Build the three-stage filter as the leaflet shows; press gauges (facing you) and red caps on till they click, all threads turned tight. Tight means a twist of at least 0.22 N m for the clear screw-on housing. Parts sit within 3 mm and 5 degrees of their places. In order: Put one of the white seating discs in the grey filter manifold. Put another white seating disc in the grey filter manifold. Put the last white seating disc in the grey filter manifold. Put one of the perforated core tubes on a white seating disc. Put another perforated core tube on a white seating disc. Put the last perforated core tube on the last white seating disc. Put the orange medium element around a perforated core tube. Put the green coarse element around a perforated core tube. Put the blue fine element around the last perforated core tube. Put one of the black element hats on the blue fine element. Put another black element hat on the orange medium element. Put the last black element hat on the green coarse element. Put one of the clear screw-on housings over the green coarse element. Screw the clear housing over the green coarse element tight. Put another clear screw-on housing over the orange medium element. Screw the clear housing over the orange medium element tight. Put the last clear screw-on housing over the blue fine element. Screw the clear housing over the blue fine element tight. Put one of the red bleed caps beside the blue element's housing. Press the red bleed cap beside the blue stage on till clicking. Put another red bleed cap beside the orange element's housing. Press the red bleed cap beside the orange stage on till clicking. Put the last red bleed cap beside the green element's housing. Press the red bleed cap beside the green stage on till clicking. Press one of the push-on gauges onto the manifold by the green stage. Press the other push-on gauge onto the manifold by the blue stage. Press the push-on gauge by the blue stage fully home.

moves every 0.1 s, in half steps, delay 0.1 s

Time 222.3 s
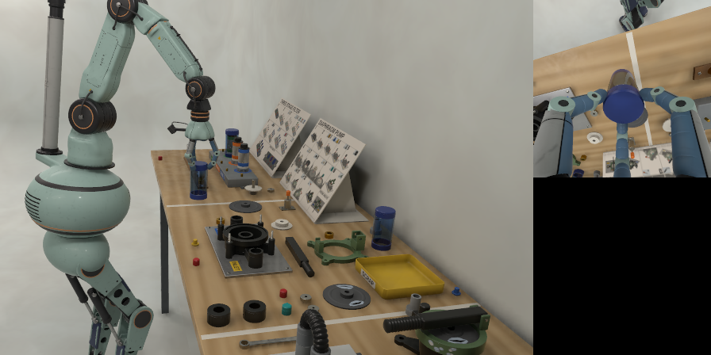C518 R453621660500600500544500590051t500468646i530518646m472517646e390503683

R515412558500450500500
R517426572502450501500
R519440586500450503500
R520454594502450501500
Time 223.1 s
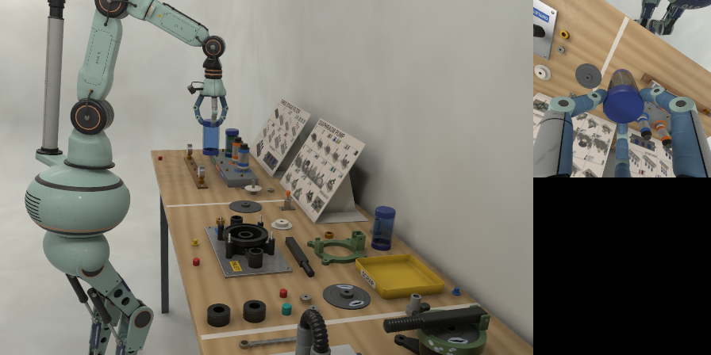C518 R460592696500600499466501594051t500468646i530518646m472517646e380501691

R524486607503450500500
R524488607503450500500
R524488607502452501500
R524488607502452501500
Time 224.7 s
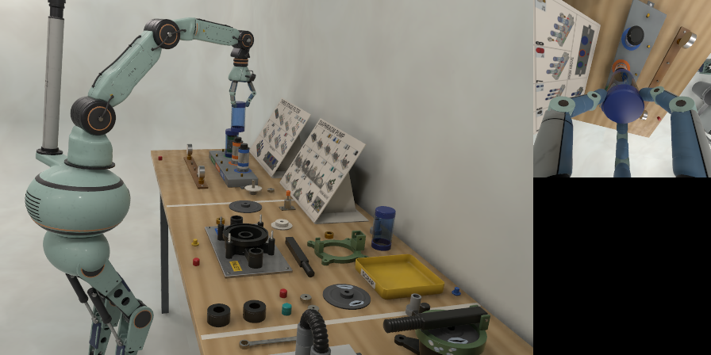C518 R477593778500600500401500487051t500468646i531518646m472516646e410525723

R500516500
R500508500500500500500
R500504500
hold
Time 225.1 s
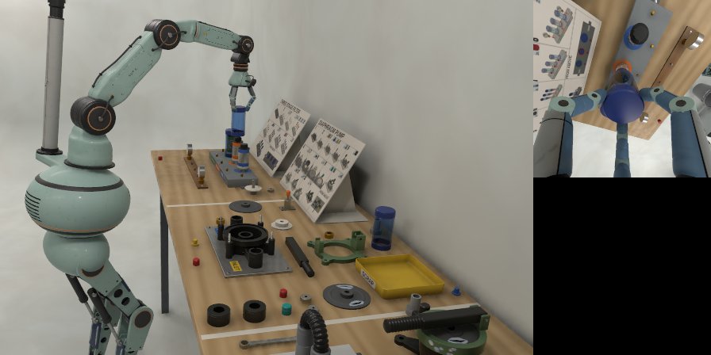C518 R478596778500600500401500487051t500468646i531518646m472516646e410525724

hold
hold
R501510498
R503518500497500500500
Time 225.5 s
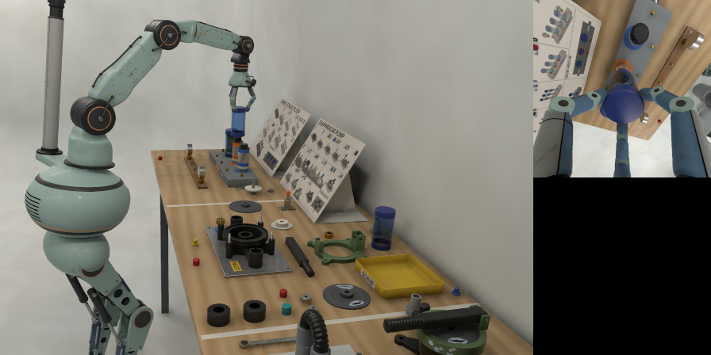C518 R478597778500600500401500487051t500468646i531518646m472516646e410525724

R504522501
R502522501
R500524500
R498522499
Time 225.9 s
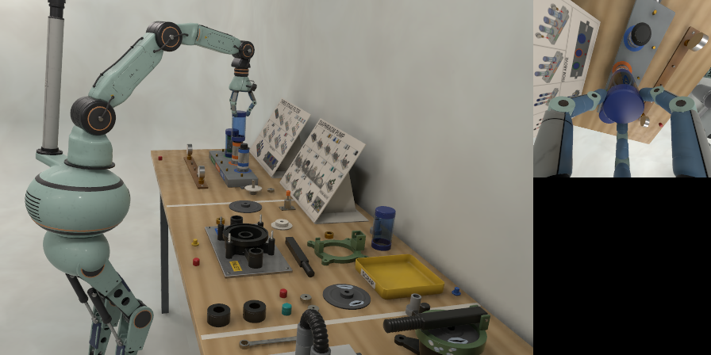C518 R478602778499600499401499487051t500468646i531518646m472516646e412526725

R500516500
R500510500
R500506500
hold
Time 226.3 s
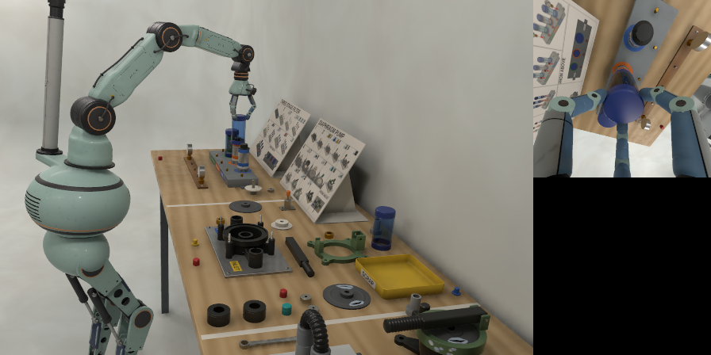C518 R478605778499600499401499487051t500468646i531518646m472516646e412527725

hold
R500500500
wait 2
R499518502i474481487m526485488
R499538502
R499552502
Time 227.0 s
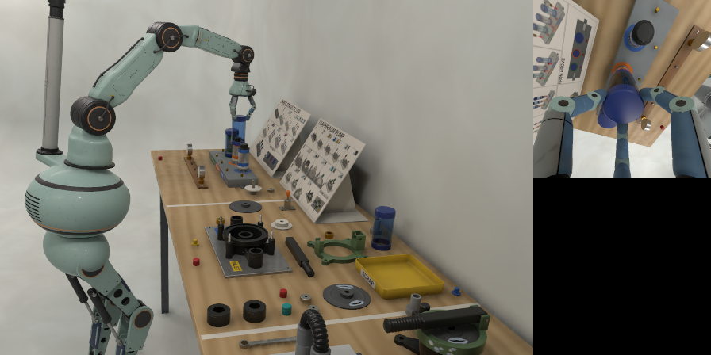C518 R478607778500600499401499487051t500468646i531517646m472517646e412528725

R499554502
R497554500
R499550502
R500536500
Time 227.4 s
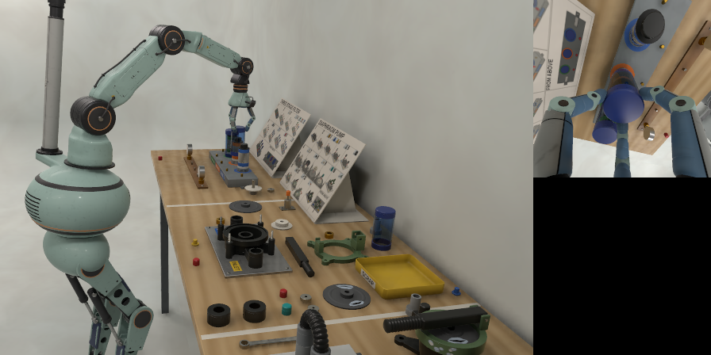C518 R478619778499600499401499487051t500468646i531517646m473517646e414530727

R500520500
R500510500
Ri472482487m524483488
R502506501
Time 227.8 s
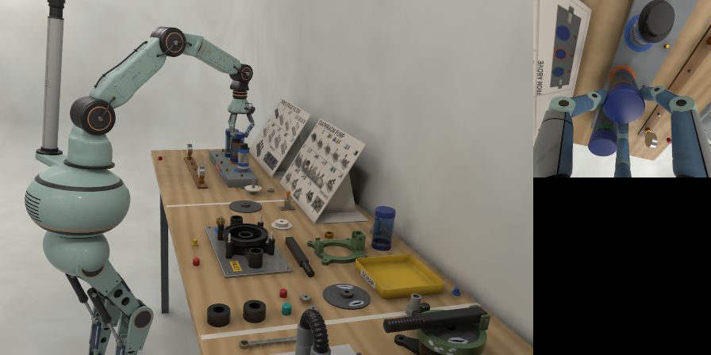C518 R478623778500600499401500487051t500468646i532518646m473517646e415531727

hold
hold
R502506501500546500500
R502506501500594500500
R502506501500614500500
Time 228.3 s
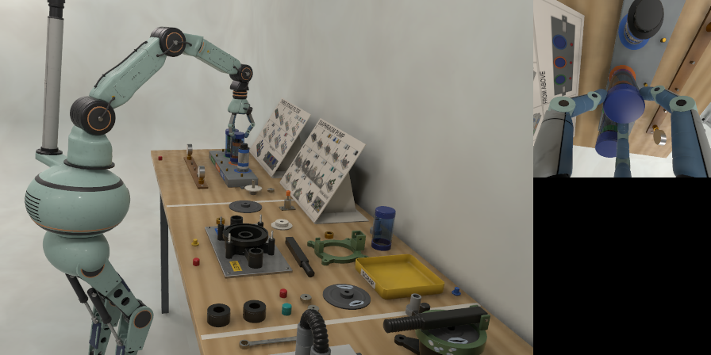C518 R478623778500600499400500510051t500468646i532517646m473517646e415531727

R502506501499616502500i471484487m523483489
R502506501499616502500
R502506501498614499500
R502506501498614499500
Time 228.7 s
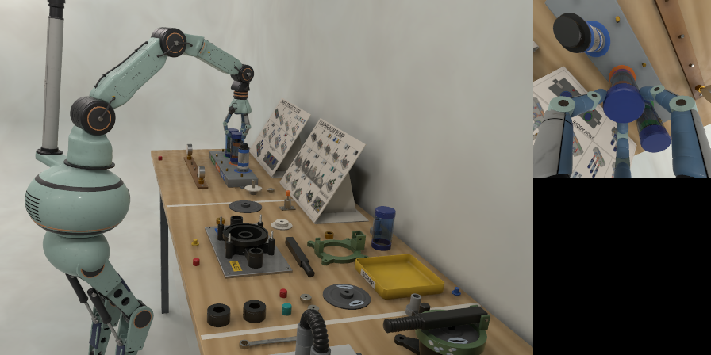C518 R478623777499600500451500587051t500468647i532517646m474517646e415531727

R500506500500616500500
R500506500500614500500
R500506503500616500500
R500506503500616500500
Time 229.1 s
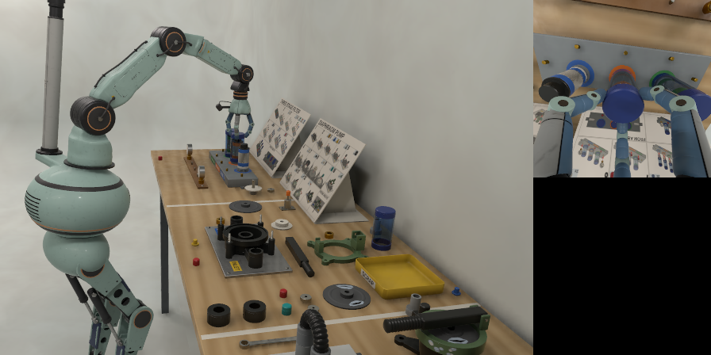C518 R478623777499600501534500594051t500467647i531516646m473515646e415531726

R500506503500614500500
R500506503498614499500
R500506503500616497500
R500506503501616498500
